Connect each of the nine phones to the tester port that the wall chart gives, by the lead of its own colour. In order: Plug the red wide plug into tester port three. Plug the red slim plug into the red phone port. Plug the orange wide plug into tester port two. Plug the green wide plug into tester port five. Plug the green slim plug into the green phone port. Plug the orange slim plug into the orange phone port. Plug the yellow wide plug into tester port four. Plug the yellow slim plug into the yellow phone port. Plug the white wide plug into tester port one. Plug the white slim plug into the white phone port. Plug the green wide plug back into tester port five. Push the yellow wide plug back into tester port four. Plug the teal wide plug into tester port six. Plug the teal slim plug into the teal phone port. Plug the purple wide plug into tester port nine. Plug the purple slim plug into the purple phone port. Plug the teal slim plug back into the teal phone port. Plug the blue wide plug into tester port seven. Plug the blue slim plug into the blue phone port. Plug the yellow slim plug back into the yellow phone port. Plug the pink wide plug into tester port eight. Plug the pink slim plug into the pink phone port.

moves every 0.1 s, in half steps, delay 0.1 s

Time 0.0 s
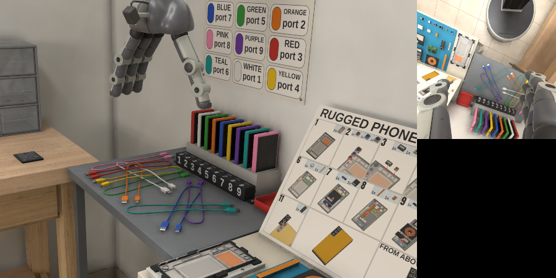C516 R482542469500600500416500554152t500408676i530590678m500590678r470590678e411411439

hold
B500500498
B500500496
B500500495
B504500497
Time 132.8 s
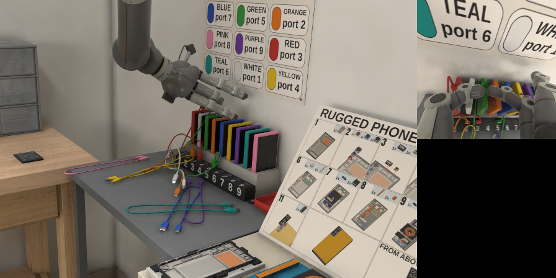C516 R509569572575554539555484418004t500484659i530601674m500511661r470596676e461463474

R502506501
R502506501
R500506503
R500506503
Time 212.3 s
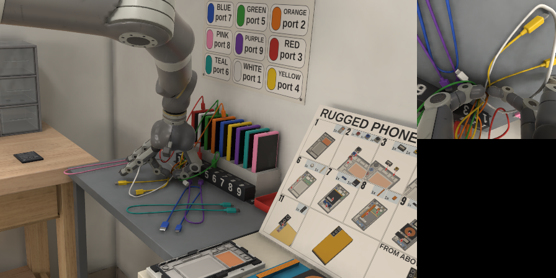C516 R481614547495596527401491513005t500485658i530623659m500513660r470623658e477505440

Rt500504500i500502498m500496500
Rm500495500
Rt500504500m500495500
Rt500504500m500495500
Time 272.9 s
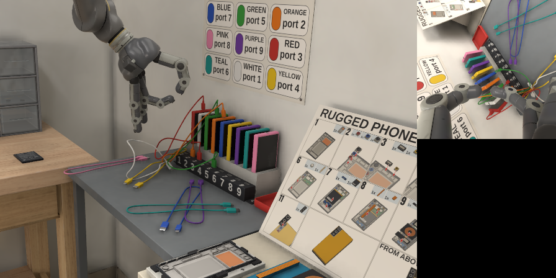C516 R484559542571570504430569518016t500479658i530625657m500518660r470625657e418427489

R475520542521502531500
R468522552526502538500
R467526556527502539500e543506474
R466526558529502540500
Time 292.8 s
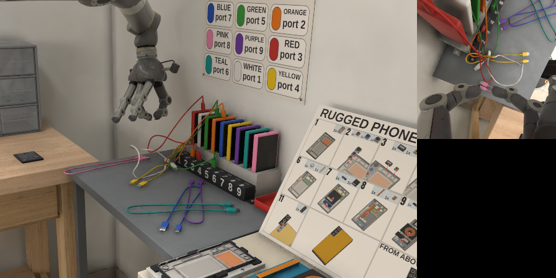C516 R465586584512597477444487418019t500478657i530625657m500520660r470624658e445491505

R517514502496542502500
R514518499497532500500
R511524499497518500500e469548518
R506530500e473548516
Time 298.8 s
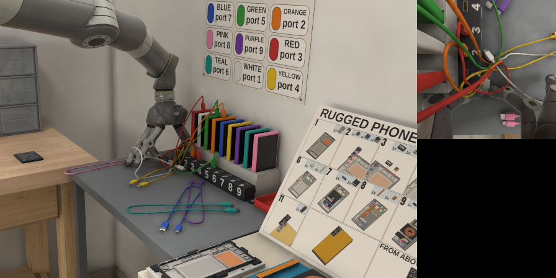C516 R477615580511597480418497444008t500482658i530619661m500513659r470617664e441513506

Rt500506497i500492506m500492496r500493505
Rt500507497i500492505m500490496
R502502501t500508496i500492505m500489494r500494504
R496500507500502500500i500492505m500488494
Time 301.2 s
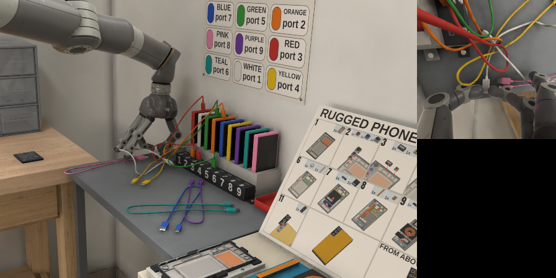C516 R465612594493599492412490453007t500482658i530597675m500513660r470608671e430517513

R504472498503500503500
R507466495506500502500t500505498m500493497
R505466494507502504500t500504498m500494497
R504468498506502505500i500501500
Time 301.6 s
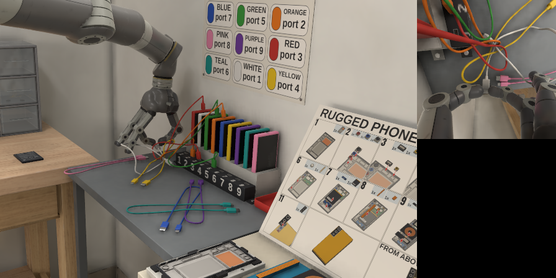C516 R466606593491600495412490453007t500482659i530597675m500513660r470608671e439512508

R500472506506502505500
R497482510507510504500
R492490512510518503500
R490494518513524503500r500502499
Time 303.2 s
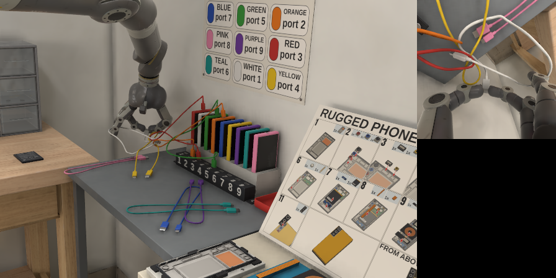C516 R456602611492593535401489506007t500482659i530594676m500513661r470600674e453499496

Ri500502499
Ri500502499
Ri500501500m500492496
Rm500493497
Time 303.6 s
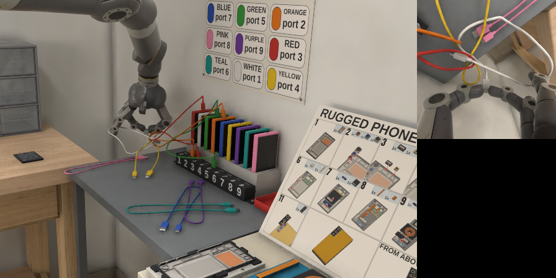C516 R456601610492593535401489506007t500482659i530595676m500513661r470600674e454498496

Rm500493496
Ri500501500
Ri500501499
Ri500501499r500501499
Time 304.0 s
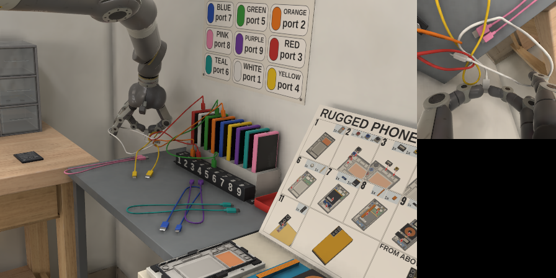C516 R456601610492593535401489506007t500482659i530596676m500513661r470600674e454498496

R500500500499498502500
R500500494497490500500
R499500492496482499500m500492496r500498501
R500500487494476500500t500506497i500500501m500491495r500496501
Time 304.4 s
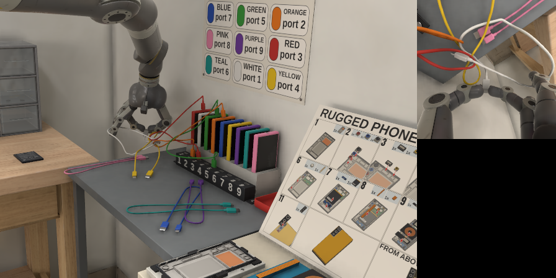C516 R456601610490594533401489501007t500482659i530596675m500513661r470601674e454499496

R499500483493474502500t500507496i500499501m500490494r500496502
R499500483493472502500m500489494r500496501
R499500483493472502500t500508495m500488493
R496500483493472502500i500499500m500487493r500498501
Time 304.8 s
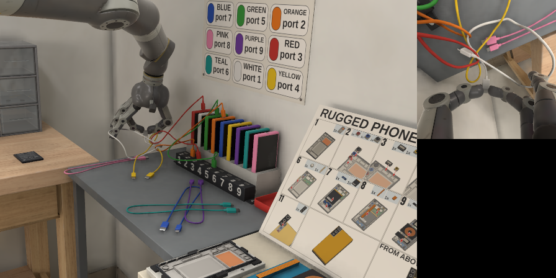C516 R456601606483595526403488481007t500483659i530596676m500513661r470596676e453503496

R496500483493472502500
R497500482493472502500
R494500482493472502500
R494500482492472501500
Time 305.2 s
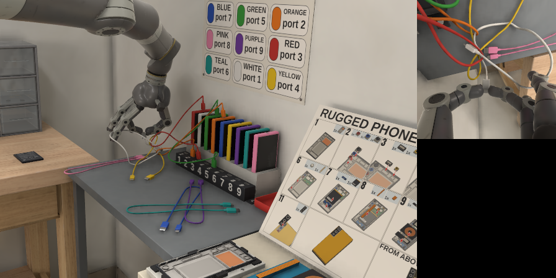C516 R455601602477596517409485460007t500483659i530595676m500513661r470595676e451506498

R494500482492472501500
R492502482493472502500
R494502479494472500500
R494500482494472500500
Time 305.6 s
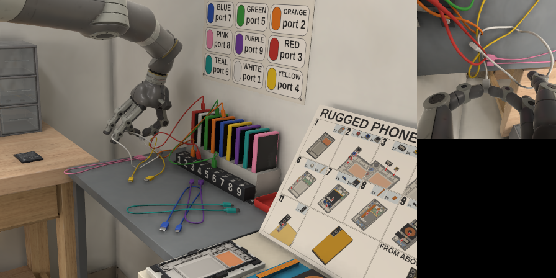C516 R453602597474596506421482442007t500483659i530595676m500513661r470595676e448508501

R495500485494476500500
R495502488494482500500
R497500492496488499500
R498498496497494500500
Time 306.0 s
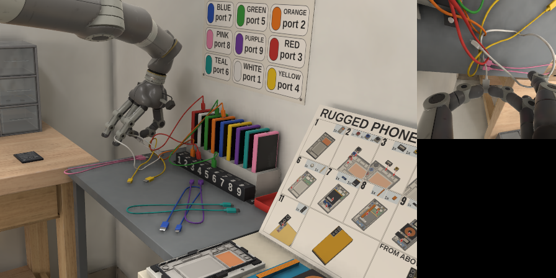C516 R452602594473596498431480430007t500483659i530595676m500513661r470595676e445509503

Rt500507496i500499500m500490494r500499500
Rt500505498m500493497
Ri500501500r500501499
R500500500i500503499r500503499
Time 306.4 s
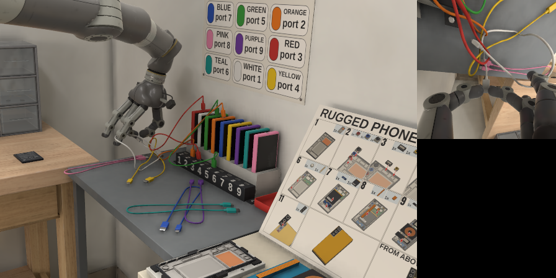C516 R452602594473596497433479429007t500483659i530594676m500513661r470594676e444510504

Rm500493496
hold
hold
R493492496497498500500
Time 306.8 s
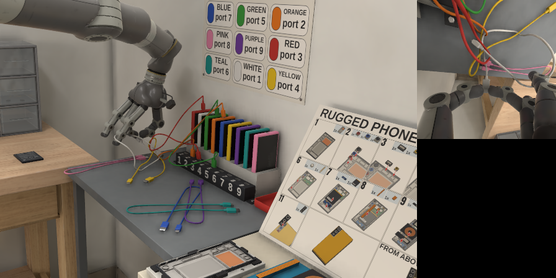C516 R452602594473596497433479429007t500483659i530596676m500513661r470597675e444510504

R487484491496496502500
R482480490496494502500
R484480488495494503500
R484480488495494503500
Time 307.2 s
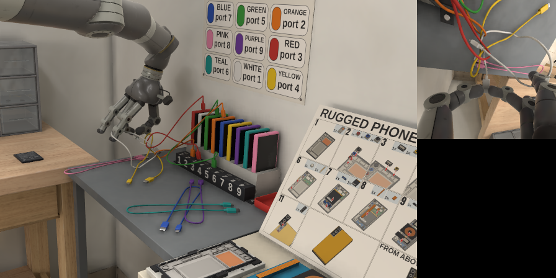C516 R449598592472596493435476428007t500483659i530596676m500513661r470597675e445508504

R482482490495494503500
R484484488495492503500
R482486487496492502500
R482488487497490500500
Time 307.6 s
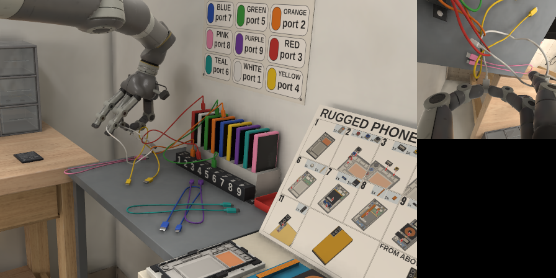C516 R445595589471595488440472425007t500483659i530596676m500513661r470597675e445506504

R483490486496490502500e504502495
R482492487496490502500e501500498
R482494487497490500500e504492498
R485490487497490500500e504496498
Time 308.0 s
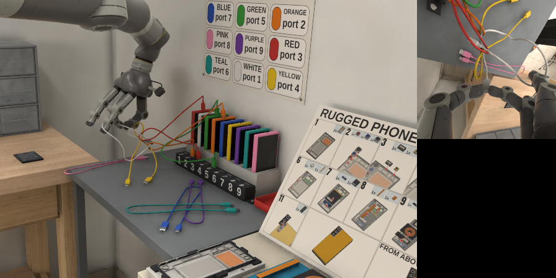C516 R441593587472595484446471421007t500483659i530596676m500513661r470597675e447504503

R488492487496492502500e500496500
R492496493e499498502
R496498499500498500500t500505497
Ri500501499r500501500
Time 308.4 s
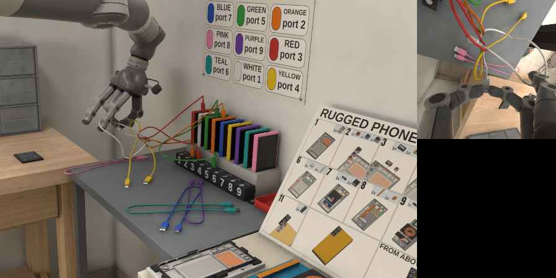C516 R439591584472594481450469419007t500483659i530596676m500513661r470597675e447503502

hold
R500500500
hold
hold
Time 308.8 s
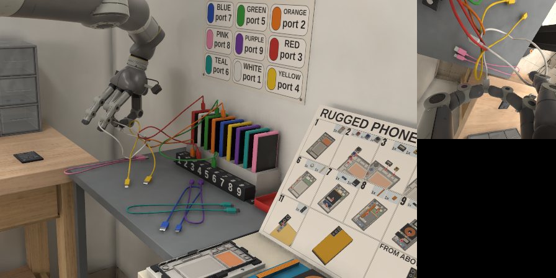C516 R439591584472594481450469419007t500483659i530597675m500513661r470598675e448503502

R499500502497492497500
R499502504497484495500
R496504507494478492500m500492496
R496504505492474491500t500506497i500499501m500491495r500499500
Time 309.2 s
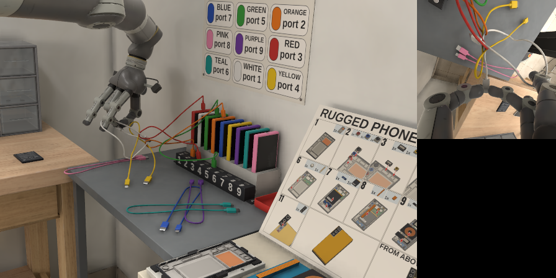C516 R439592585476594477456469416007t500483659i530597675m500513661r470598675e445503504

R495504506494472489500t500507496m500490494
R496504505494470489500i500498501m500489494r500498500
R496504505492470488500t500508495m500488493
R496504507493472486500t500509495m500487492r500499501
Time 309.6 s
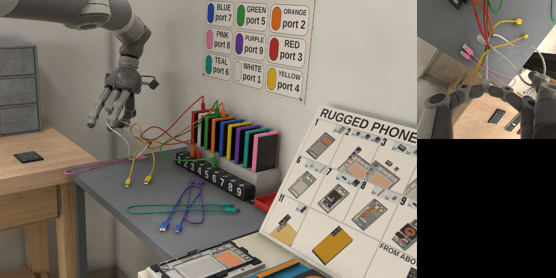C516 R438593586489594468473467410007t500483659i530595676m500513661r470596676e436504511

R495504506494472489500
R496502505494470489500r500499501
R496502505494470489500
R499502504494472489500
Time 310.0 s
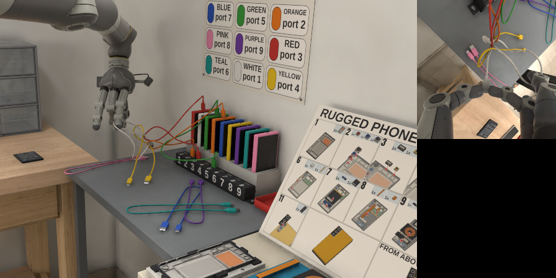C516 R438593587505593463491463407007t500483659i530595676m500513661r470595676e427506517

R497502503494472489500
R499500502494470489500
R502498501495470490500
R503498500495470493500
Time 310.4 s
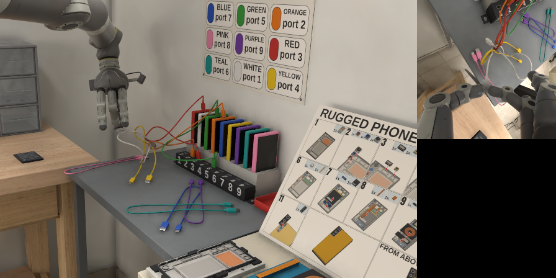C516 R438594588521590461509459409007t500483659i530595676m500513661r470595677e423506519

R504496498494470495500
R505494497493470496500
R505492497493470496500e513496490
R505492497494470495500
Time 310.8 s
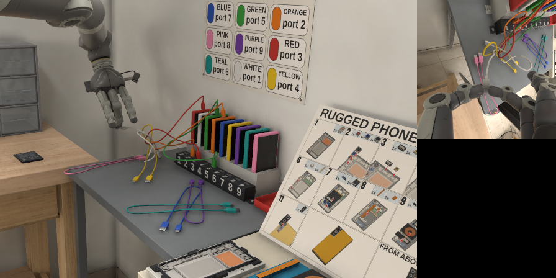C516 R439593587533587463528454416007t500483659i530595676m500513661r470595677e424504519

R507492495494470495500
R507492495494470495500
R507490495494470495500
R508488494493470496500
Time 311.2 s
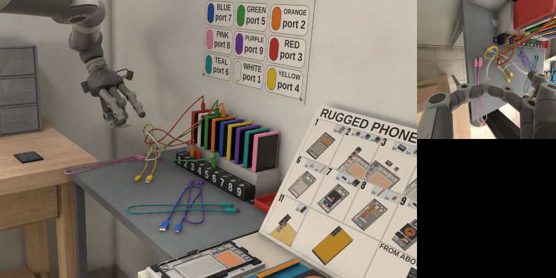C516 R441591587545584468545448427007t500483659i530595676m500513661r470595677e428502517

R511484494494470498500
R512480492495470496500
R513480490497472495500
R512482492495474496500e531490479
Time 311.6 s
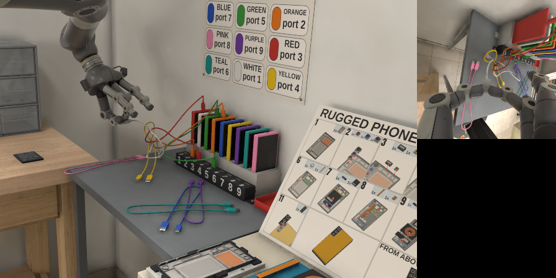C516 R444587585554581477559444442007t500483659i530595676m500513661r470595677e433497513

R510486495495478496500
R507490495497484497500
R503494497t500508495i500499500m500488493
Rt500507496m500489494r500499500
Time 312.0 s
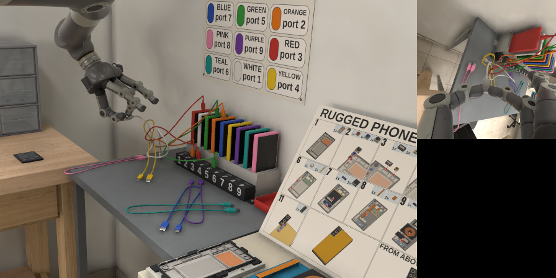C516 R446584584559579483566441453007t500483659i530595676m500513661r470595677e439495510

Rt500505497m500493496
Ri500502500r500501499
Ri500503499r500503499
Rr500503499
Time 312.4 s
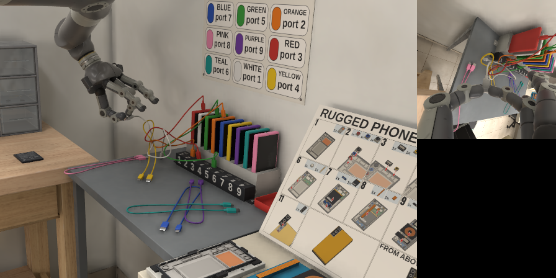C516 R446584584559579483566441453007t500483659i530595676m500513661r470594676e439495510

hold
hold
hold
hold
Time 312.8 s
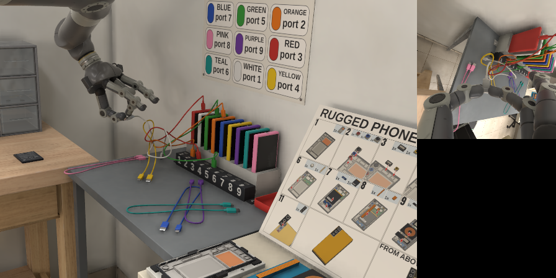C516 R446584584559579483566441453007t500483659i530597675m500513661r470597675e439495510

hold
hold
R495508488505504504500
R491518474508512507500
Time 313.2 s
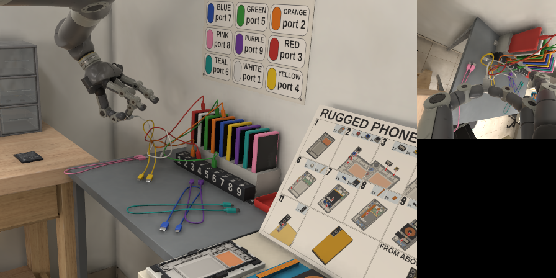C516 R446584584558580483566442452007t500483659i530597675m500513661r470597675e439495510

R489526464509518511500
R486530461512520513500i500501500m500492496
R484532460514520515500t500506496i500500501m500491495r500499500e539510467
R486532459512520513500t500507496i500499501m500490494e538514464
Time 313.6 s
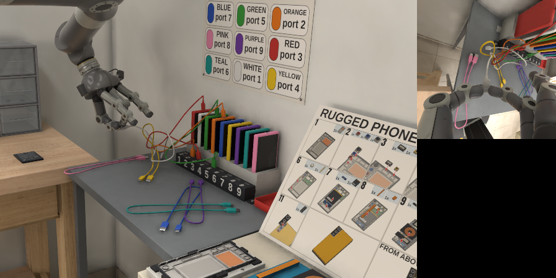C516 R442591576549585483563452439007t500483659i530597675m500513661r470597675e445494505

R490536462514522515500i500498501m500489494r500499500
R493540468515522516500m500490494r500499501
R499540473517520514500i500498500m500489494
R504542477518518516500t500508495m500488493
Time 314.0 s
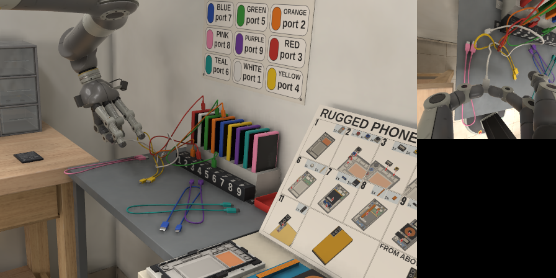C516 R440599568537592486556466424007t500483659i530596676m500513661r470596676e453498496

R506540481520516514500t500507496m500489494r500499500e540536445
R506538487518514513500m500490494e533538449
R505532491513510509500t500506496m500491495r500499500e523528461
R502522494509506505500t500505497i500501500m500493496r500501500e514520475
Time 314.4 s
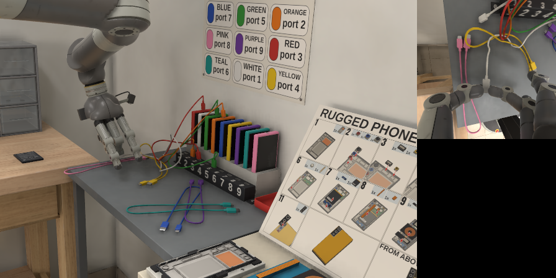C516 R441608565527596495549482414007t500483659i530594676m500513661r470594676e461505486

R500520497i500502500r500502499
R501520498502502501500i500502499r500502499
R501520498r500502499
R501518498
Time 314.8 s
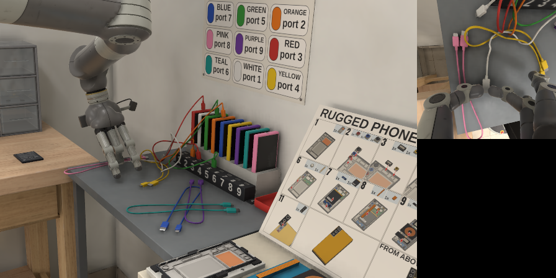C516 R441613564525597498547486413007t500483659i530596676m500513661r470596676e462508483

R500510500
hold
hold
hold
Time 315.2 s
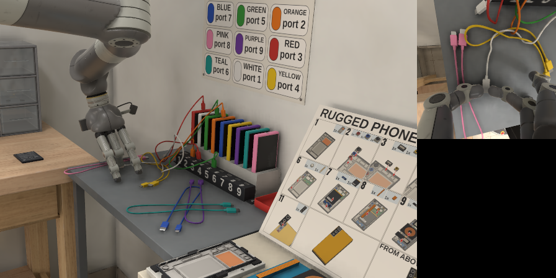C516 R441615564525597498547486413007t500483659i530596675m500513661r470597675e462510483

hold
Rt500502498i500501500m500496498
Rt500500501i500499500m500499500
Rt500498500i500499500m500502500
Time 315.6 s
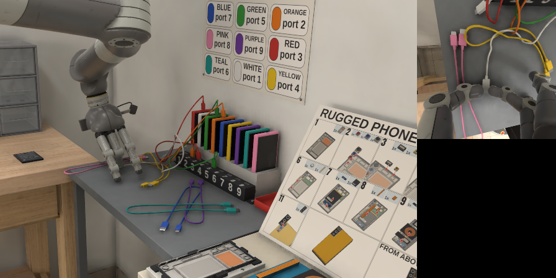C516 R441614564525597498547486413007t500483659i530597675m500513661r470597675e462510483

Rt500497500m500503500
Rt500494500i500506497m500507500r500505497
Rt500495499i500514493m500507499r500516491
Rt500497499i500521488m500505499r500519489
